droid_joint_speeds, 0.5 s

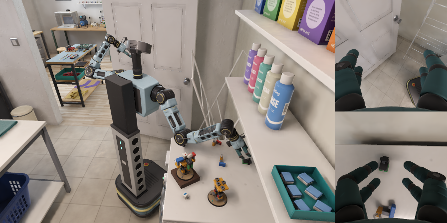R joints -11 37 87 94 34 -99 70, 170 -759 114, 40 -40 -82, -75 -67 -4, 45, tips 19 -31 131, 19 30 131, -19 30 131, -19 -30 131. L joints 104 116 -49 121 -60 89 -93, 317 416 401, 71 -22 -66, -31 -95 -2, 112, tips 19 66 131, 19 -66 131, -19 -66 131, -19 66 131. Torso joints 680. Base. Camera -754 -1056 958, 60 59 -54, 69 -72 -1

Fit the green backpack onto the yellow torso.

[0.43, 0.68, -0.84, -1.16, -0.08, 0.01, 0.47, 0.60, 0.000, 0.000, 0.000, 0.000, 0.000, 0.000, 0.000, 0.000, 0.000, 0.000, 0.000, 0.000, 0.00, 0.00, 0.00, 0.00, 0.00, 0.00, 0.00, 0.00, 0.000, 0.000, 0.000, 0.000, 0.000, 0.000, 0.000, 0.000, 0.000, 0.000, 0.000, 0.000, 0.000, 0.000, 0.000, 0.000]
